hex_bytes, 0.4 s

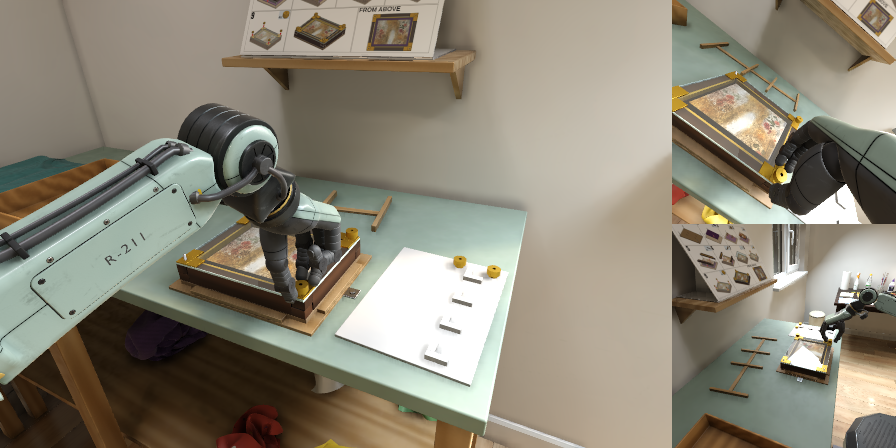R -63 338 477, 0 100 0, 44 0 90, 27, tips 20 33 149, 30 79 150, 9 79 150, -13 49 80. Base. Camera 411, -2 46 89, 100 3 0

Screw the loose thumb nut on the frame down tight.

7FF80F806800800800C40800800800800800800800800800800800800800800800
